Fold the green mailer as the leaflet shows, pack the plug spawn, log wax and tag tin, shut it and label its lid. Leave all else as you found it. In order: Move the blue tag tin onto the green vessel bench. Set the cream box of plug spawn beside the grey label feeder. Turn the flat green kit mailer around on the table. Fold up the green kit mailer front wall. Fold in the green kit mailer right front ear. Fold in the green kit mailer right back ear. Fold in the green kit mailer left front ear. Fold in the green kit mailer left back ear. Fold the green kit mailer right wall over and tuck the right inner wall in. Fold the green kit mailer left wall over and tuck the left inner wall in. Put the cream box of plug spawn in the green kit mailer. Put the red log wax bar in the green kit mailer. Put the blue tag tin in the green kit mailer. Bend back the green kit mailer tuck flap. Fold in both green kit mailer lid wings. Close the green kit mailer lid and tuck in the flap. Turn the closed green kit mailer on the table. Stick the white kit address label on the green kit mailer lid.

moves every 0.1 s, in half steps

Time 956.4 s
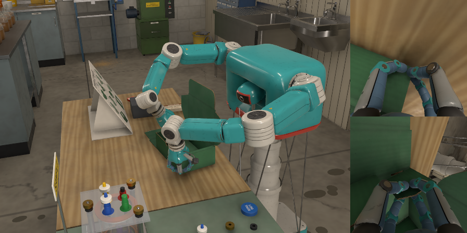C526 R498681591558580516578451461004t500491621i511500624m500508623r491500623e492609644 L501691528511597523498523403005t500505615i513500619m500486619r488500618e560625487

R503500501t500490501i510500499m500511500r489500499 Lt499499500i473492476m498536455r532493471
Rt500487502i510500499m500513500r488500499 L503500501t499499500i472492476m498536455r532493471
Rt500490502i510500499m500510501r489500500 Lt499505503i479491484m498532465r526492479
Rt500497501i504500500m500505501r495500501 Lt500495495i480500485m500521486r521500485
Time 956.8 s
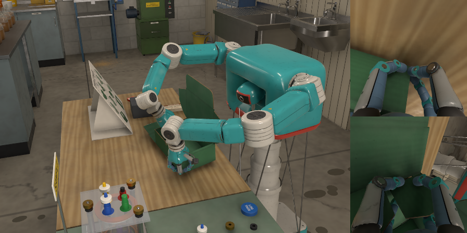C526 R498682591559579516578451460026t500479622i520500622m500519622r481500622e492609644 L501692528511597524499524403007t500507617i513500619m500487618r493500616e560626488

Ri500500501m500501501r499500501 L503498501t500492493i478500483m500523484r517500487
L503500501t500489491i475500480m500527480r520500484
Lt500489491i473500477m500531475r523500480
Ri497500500 L502500499t500488490i472500475m500532472r524500478
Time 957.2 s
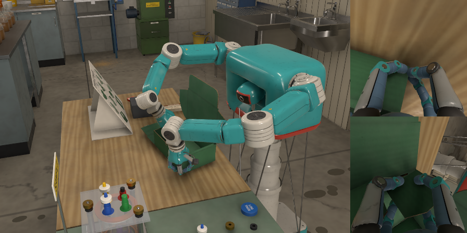C526 R498682591559579516578451460027t500480623i522500624m500520623r479500623e492609644 L501692528511596524499524403006t500505615i512500618m500486619r493500616e560626487

L500500500
R496480499
R488456496i497500499m500499500
R489440481494500506500i496500498m500498499r502500499
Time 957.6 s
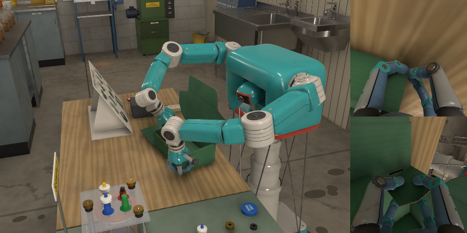C526 R497678591559579516578451460027t500480623i520500624m500520623r480500623e492608644 L501692528512596524499524403005t500504614i511500618m500486619r494500615e560626488

R501438460484502516500t500509496i485500492m500485493r514500493
R517444433472502531500t500520489i471500481m500471482r529500482
R533450410461502541500t500528481i463500469m500463469r537500470
R546460400461500541500t500521485i472500477m500472476r528500477 Lt500490492r524500479
